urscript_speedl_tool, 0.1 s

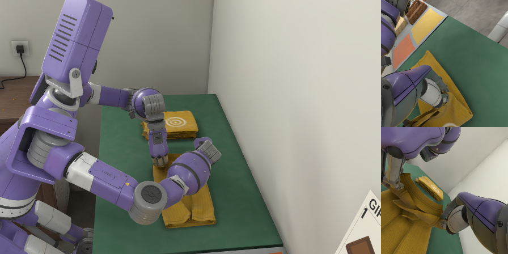R 79 898 1328, 12 90 41, -14 -40 91, 0, tips 16 45 122, 22 58 125, 4 55 124, -12 52 122. L -82 898 1308, 8 91 40, -15 -39 91, 0, tips 17 -43 122, 21 -57 125, 4 -53 124, -12 -51 122. Base. Camera 985, 2 50 87, 100 -4 0

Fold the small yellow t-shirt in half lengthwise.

speedl(in_tool([-0.010, -0.072, -0.016, -0.16, 0.00, 0.02]), a=5) # right
rq_move(255) # right
set_thumb([0.000, 0.000, 0.000]) # right
set_index([0.000, 0.000, 0.000]) # right
set_middle([0.000, 0.000, 0.000]) # right
set_ring([0.000, 0.000, 0.000]) # right
speedl(in_tool([0.001, -0.068, -0.019, -0.24, -0.04, 0.02]), a=5) # left
rq_move(255) # left
set_thumb([0.000, 0.000, 0.000]) # left
set_index([0.000, 0.000, 0.000]) # left
set_middle([0.000, 0.000, 0.000]) # left
set_ring([0.000, 0.000, 0.000]) # left
set_base([0.000, 0.000, 0.00])
